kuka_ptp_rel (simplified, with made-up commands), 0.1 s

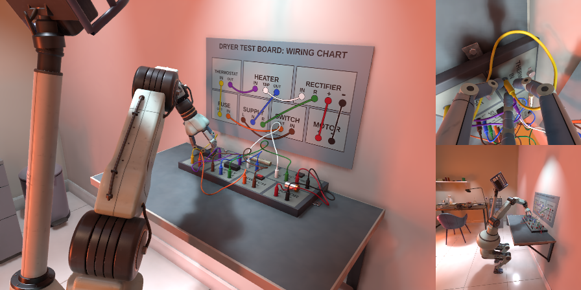R joints -39 31 67 -42 73 99, 575 266 53, 34 -38 -86, 59 -62 51, 20, tips 0 -18 146, 16 9 146, -16 9 146. Torso joints 19. Base. Camera -260 -480 505, 71 61 -36, 65 -76 1

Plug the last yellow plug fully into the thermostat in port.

PTP_REL {A1 1.69, A2 -0.06, A3 -2.09, A4 5.23, A5 0.85, A6 -3.99}
GRIP(23.2)
